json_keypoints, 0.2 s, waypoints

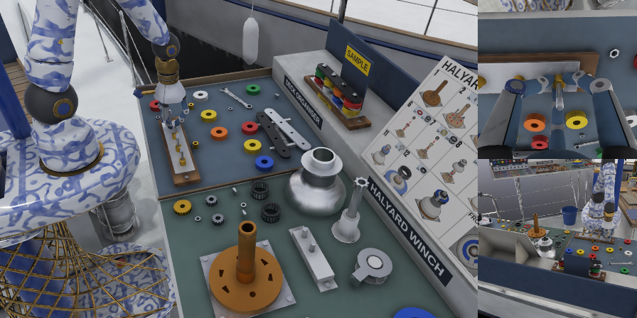R 351 104 900, -4 2 -100, 60 80 -1, 12, tips 0 -13 146, 15 8 146, -10 6 146. Base. Camera 168 -842 1577, 30 69 -66, 92 -39 1
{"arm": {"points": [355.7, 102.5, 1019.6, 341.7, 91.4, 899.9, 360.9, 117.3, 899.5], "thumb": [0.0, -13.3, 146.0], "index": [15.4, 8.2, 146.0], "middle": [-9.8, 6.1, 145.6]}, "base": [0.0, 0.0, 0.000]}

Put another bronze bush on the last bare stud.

{"arm": {"points": [355.8, 102.8, 1019.4, 343.0, 91.9, 899.6, 359.6, 116.9, 899.3], "thumb": [0.0, -14.3, 146.0], "index": [16.4, 8.2, 146.0], "middle": [-10.8, 6.1, 145.6]}, "base": [-0.1, 0.0, 0.000]}
